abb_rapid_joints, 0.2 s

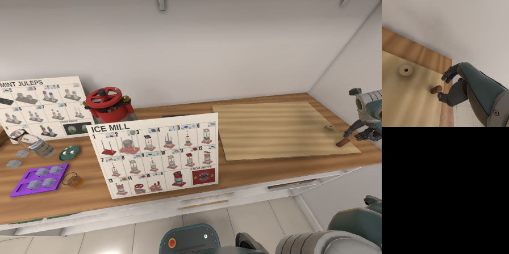R joints 89 80 -101 46 61 -73 83, 366 -803 88, 0 0 -100, -32 -95 0, 33, tips 15 23 124, 23 71 126, 7 70 126, -10 40 66, -21 39 60. Torso joints 637. Base. Head -9 49. Camera 129 -19 556, 65 -10 -75, -15 -99 0
MoveAbsJ [89.1,80.4,-101.1,46.4,60.7,-73.5,82.7], vmax, fine, tool0;
g_MoveTo 32.7;
Set_thumb [15.2,22.9,124.2];
Set_index [23.4,70.8,125.7];
Set_middle [6.6,70.5,125.5];
Set_ring [-9.9,40.2,66.2];
Set_little [-21.4,39.0,59.6];
Set_torso [637.0];
Set_base [0.0,0.0,0.0];
Set_head [-8.6,48.7];

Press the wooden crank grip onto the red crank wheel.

MoveAbsJ [89.1,80.6,-101.1,46.7,60.6,-73.5,82.8], vmax, fine, tool0;
g_MoveTo 33.0;
Set_thumb [15.4,23.3,124.3];
Set_index [23.4,71.0,125.7];
Set_middle [6.5,70.4,125.6];
Set_ring [-10.0,40.2,66.3];
Set_little [-21.0,38.8,59.3];
Set_base [0.0,0.1,0.0];
